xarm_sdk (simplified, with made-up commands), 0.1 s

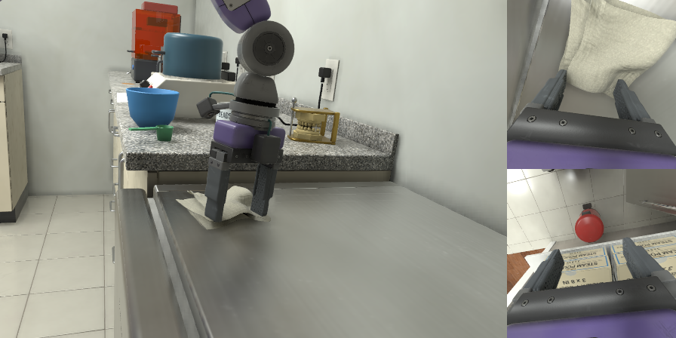R 451 53 1071, 0 0 -100, 0 100 0, 94. L 154 563 871, 3 -9 -100, -37 93 -9, 75. Camera 673 379 1082, -90 35 -26, 34 94 10
right.set_servo_cartesian([451.2, 52.7, 1071.1, 180.0, 0.0, 180.0])
right.set_gripper_position(850)
left.set_servo_cartesian([154.0, 563.3, 870.8, -174.7, 0.0, -158.5])
left.set_gripper_position(682)

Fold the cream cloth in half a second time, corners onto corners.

right.set_servo_cartesian([451.2, 52.8, 1071.0, 180.0, 0.0, 180.0])
left.set_servo_cartesian([155.0, 559.0, 868.8, -176.7, -0.2, -158.5])
